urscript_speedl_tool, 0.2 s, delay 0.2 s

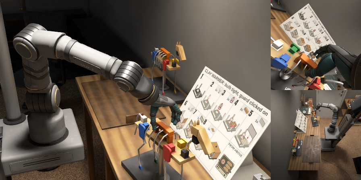R 90 521 831, 9 100 -3, 91 -7 42, 55, tips 13 4 105, 21 72 105, 5 70 106. Base. Camera 761, 0 44 90, 100 0 0

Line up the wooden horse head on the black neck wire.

speedl(in_tool([-0.002, 0.002, -0.017, 0.00, 0.00, 0.00]), a=5)
rq_move(94)
set_thumb([0.000, 0.000, 0.000])
set_index([0.000, 0.000, 0.000])
set_middle([0.000, 0.000, 0.000])
set_base([0.000, 0.000, 0.00])
